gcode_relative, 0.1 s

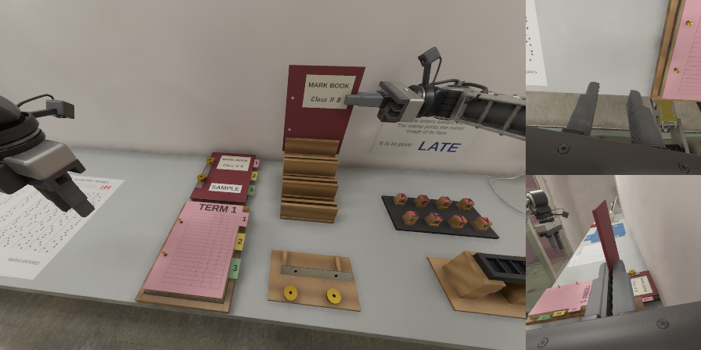R 576 -157 260, 3 100 0, 100 -3 0, 2. L 315 337 166, 0 0 -100, -21 -98 0, 32. Base. Head 4 42. Camera 123 6 429, 74 5 -67, 7 -100 0

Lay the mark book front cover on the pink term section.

T1 G91 G1 X-0.2 Y0.1 Z8.0 A0.0 B0.0 C0.0 S0.0
